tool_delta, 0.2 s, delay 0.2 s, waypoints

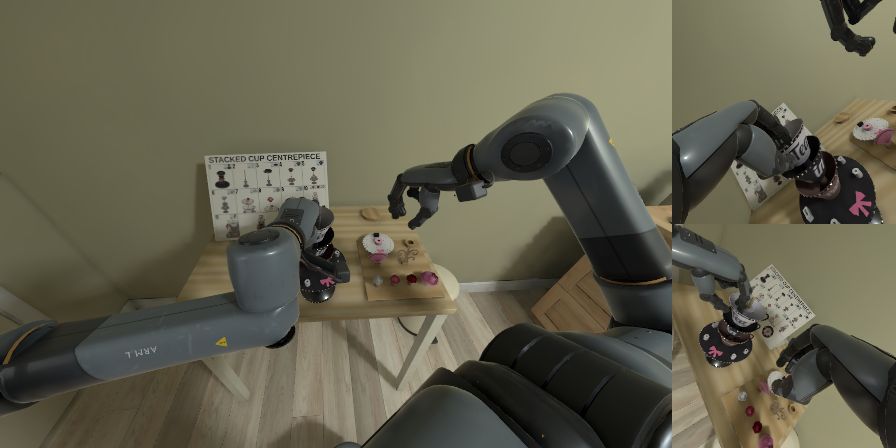R 137 262 351, -7 99 11, -57 -13 81, 19, tips 17 29 123, 25 65 125, 6 65 125, -13 40 66. L -52 306 357, 2 85 52, -8 52 -85, 14, tips 17 -31 123, 25 -62 125, 6 -62 124, -13 -40 67. Base. Head -34 39. Camera 1303, 0 62 78, 100 0 0

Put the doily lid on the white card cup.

R500500500501499501500t500500500i500499500m500499500r500500500 L500499480499499501501t500500500i500500500m500500500r500500500 B500500500
